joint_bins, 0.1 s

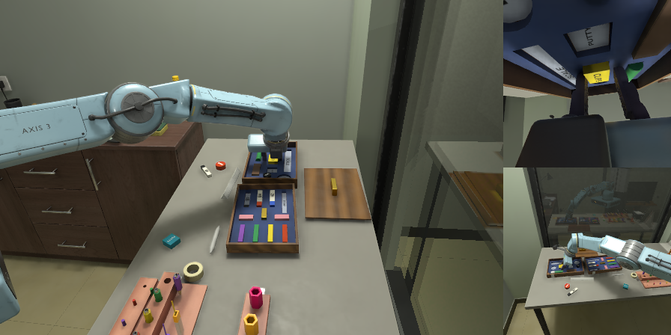R joints 2 87 -30 26 44 66 91, 849 -36 26, 38 33 -86, -66 75 0, 32. Torso joints 506. Camera 241 -637 486, 56 66 -50, 74 -67 -6

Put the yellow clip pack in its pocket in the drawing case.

128 127 128 129 128 128 127 146 128
